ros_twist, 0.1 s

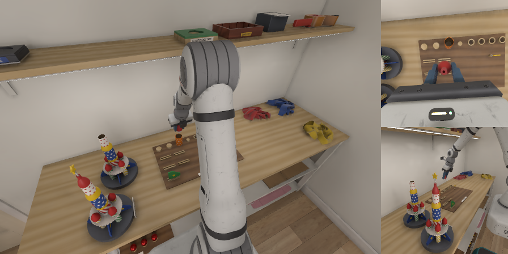R 607 -98 1017, 34 -1 -94, -1 -100 1, 33. Camera 0 115 1586, 68 -31 -66, -42 -91 0

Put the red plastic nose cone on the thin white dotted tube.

twist: {linear: {x: 0.013, y: 0.222, z: 0.086}, angular: {x: 0.00, y: 0.00, z: 0.00}}
gripper: {position: 0.028}
